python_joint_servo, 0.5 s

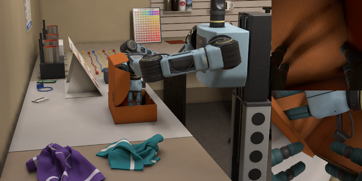R joints 15 48 -6 115 88 -80 -38, 464 -185 113, 25 71 -66, 28 61 75, 38, tips 19 -27 111, 19 27 111, -19 21 108, -19 -26 111. L joints 78 -5 -92 79 -102 86 -13, 391 -123 18, 1 -2 -100, -14 -99 2, 93, tips 20 49 135, 19 -60 133, -19 -61 133, -19 60 133. Torso joints 649. Base. Camera 458 1659 575, -4 -96 -26, -100 4 -2
right.servo_j([0.256, 0.829, -0.110, 2.004, 1.534, -1.390, -0.661])
right.gripper.move(0.038)
right.move_thumb(0.019, -0.027, 0.111)
right.move_index(0.019, 0.027, 0.111)
right.move_middle(-0.019, 0.021, 0.108)
right.move_ring(-0.019, -0.026, 0.111)
left.servo_j([1.354, -0.092, -1.598, 1.381, -1.789, 1.498, -0.226])
left.gripper.move(0.093)
left.move_thumb(0.020, 0.049, 0.135)
left.move_index(0.019, -0.060, 0.133)
left.move_middle(-0.019, -0.061, 0.133)
left.move_ring(-0.019, 0.060, 0.133)
torso.move(0.649)
base.move(0.000, 0.000, 0.000)

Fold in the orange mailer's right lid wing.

right.servo_j([0.411, 0.758, -0.253, 1.924, 1.384, -1.364, -0.544])
right.move_index(0.019, 0.029, 0.112)
right.move_middle(-0.019, 0.043, 0.117)
right.move_ring(-0.019, -0.027, 0.110)
left.servo_j([1.340, -0.146, -1.622, 1.306, -1.787, 1.499, -0.271])
left.gripper.move(0.112)
left.move_thumb(0.019, 0.085, 0.121)
left.move_index(0.019, -0.064, 0.133)
left.move_middle(-0.019, -0.062, 0.132)
left.move_ring(-0.019, 0.069, 0.130)
torso.move(0.647)
base.move(0.000, 0.000, 0.001)
